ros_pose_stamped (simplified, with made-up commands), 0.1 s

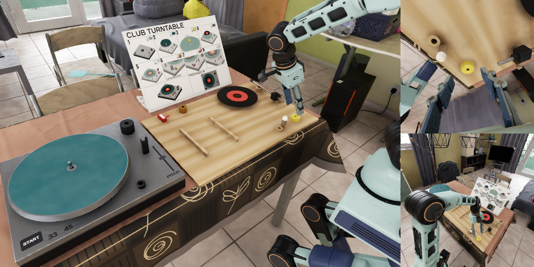R 383 -105 84, -21 -37 -91, 86 -50 1, 62. Base. Camera 92 715 583, 53 -57 -63, -72 -69 2
pose: {position: {x: 0.3832, y: -0.1054, z: 0.0841}, orientation: {x: 0.847, y: 0.487, z: -0.185, w: 0.110}}
gripper: {position: 0.0622}
base: {forward: 0.0000, left: 0.0000, turn_left: 0.000}

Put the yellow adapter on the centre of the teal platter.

pose: {position: {x: 0.3820, y: -0.1088, z: 0.0796}, orientation: {x: 0.847, y: 0.486, z: -0.185, w: 0.109}}
